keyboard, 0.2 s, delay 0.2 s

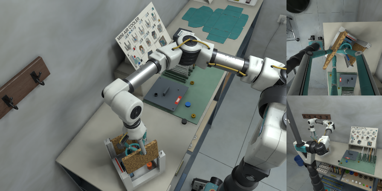R -76 876 428, 4 100 -1, -48 3 88, 15, tips 0 -13 200, 13 7 199, -12 7 199. Base. Camera 1217, -5 78 63, 100 7 0

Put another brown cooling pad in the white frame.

> f37 w1 x15
